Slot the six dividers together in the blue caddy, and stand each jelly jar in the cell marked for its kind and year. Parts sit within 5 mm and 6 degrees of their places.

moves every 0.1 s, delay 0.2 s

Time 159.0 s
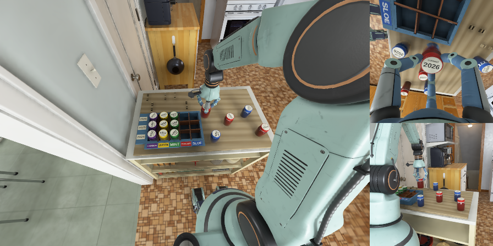C557 R518618354501600500519500598041t500472646i525515646m476514646e539510283 E496558

R451510508
R461517506
R477520504i474482486
R493516502500500501500
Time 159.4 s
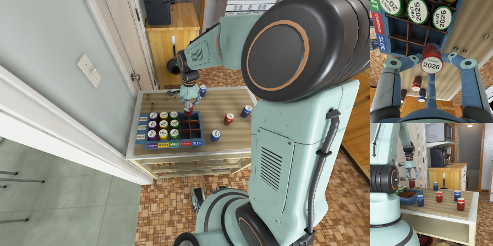C557 R497622357501600500519500598041t500472646i525515646m476514646e529516290 E496558

R501509500
R502502500500500501500
hold
R500500500
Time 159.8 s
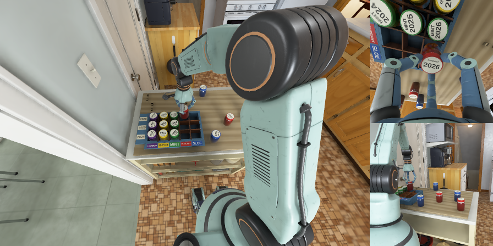C557 R495627358500600500519500598041t500472646i525515646m476514646e528518293 E496558

hold
hold
hold
R500502499
R500506499500499501500
